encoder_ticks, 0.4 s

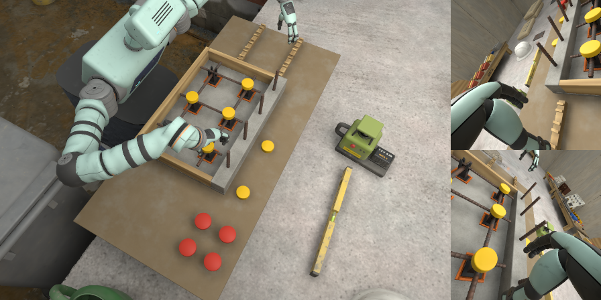R joints 124 88 -72 105 141 -78 8, 578 -194 347, 0 0 -100, 49 87 0, 66, tips 13 0 105, 18 79 106, 4 79 105. L joints 110 104 -59 100 138 -84 16, 587 345 364, 0 0 -100, -82 57 0, 66, tips 13 0 105, 18 -79 105, 3 -79 105. Torso joints 31. Base. Camera 843 -592 1217, -22 41 -88, 88 48 0
3460,3052,1223,3245,3654,1160,2142,66,13,0,105,18,79,106,4,79,105,3302,3229,1373,3184,3620,1092,2234,66,13,0,105,18,-79,105,3,-79,105,31,0,0,2048

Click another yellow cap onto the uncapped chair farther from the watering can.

3433,2920,1199,2986,3668,1132,2001,67,13,0,105,18,80,106,4,79,106,3307,3230,1376,3183,3623,1085,2238,66,13,0,105,18,-80,106,3,-79,105,29,0,0,2048
